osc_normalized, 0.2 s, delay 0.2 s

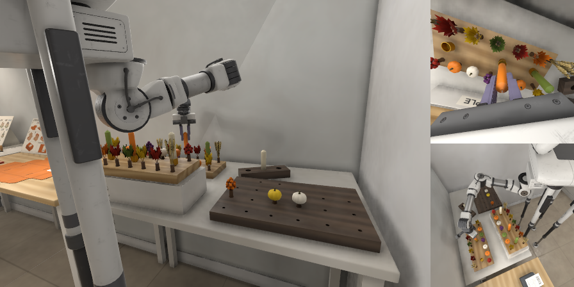R 653 353 167, -1 0 -100, 81 -59 -1, 21. Base. Camera 49 -531 382, 65 72 -23, 73 -68 -5

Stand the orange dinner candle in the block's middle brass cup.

[0.000, 0.000, -0.021, 0.000, 0.000, 0.000, 0.71, 0.000, 0.000, 0.000]
